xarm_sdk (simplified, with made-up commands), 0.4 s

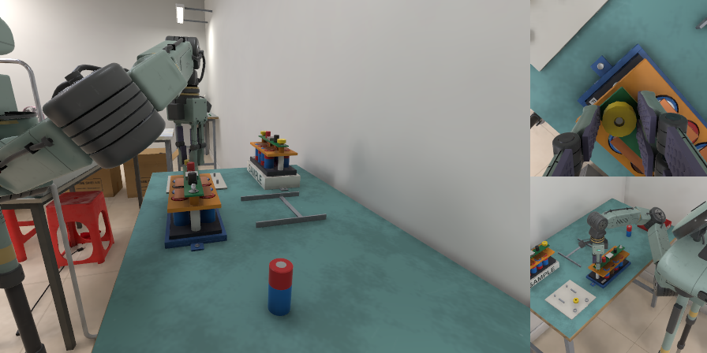R 564 91 126, 0 0 -100, 73 -68 0, 32. Camera 550 -599 284, 29 91 -29, 96 -29 2
arm.set_servo_cartesian([564.0, 91.5, 125.9, -179.8, -0.2, 46.9])
arm.set_gripper_position(226)

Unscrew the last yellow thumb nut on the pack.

arm.set_servo_cartesian([563.4, 91.4, 125.9, -180.2, -0.1, -6.5])
arm.set_gripper_position(240)
